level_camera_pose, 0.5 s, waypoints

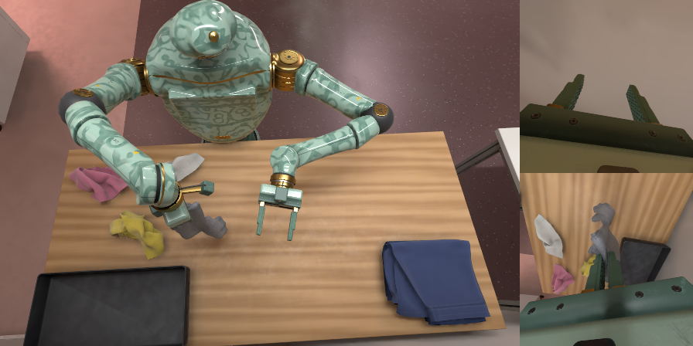R -194 710 172, 0 100 -1, 43 -1 -90, 7. L 36 759 128, -17 5 -98, 98 2 -17, 70. Base. Camera 1108, 0 93 36, 100 0 0
R452677293500600499543499410007 L509690282483505402598502483070 B500500500

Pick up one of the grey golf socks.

L493670292449464422575438479070
